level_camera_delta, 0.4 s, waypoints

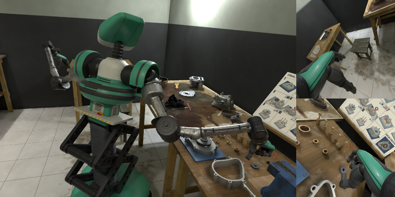R 499 533 650, -2 100 1, 85 1 52, 25, tips 16 19 107, 16 74 107, 6 44 74, -9 40 66, -21 39 60. L -676 413 1496, 0 100 0, -50 0 -86, 96, tips 15 12 123, 21 -106 124, 4 -106 125, -13 -107 122, -28 -104 102. Base. Camera 581, 2 39 92, 100 -6 0

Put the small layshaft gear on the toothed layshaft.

R520533489499500499499t500501500i500500500m501500500r499500500l500501500 L500500500 B500500500
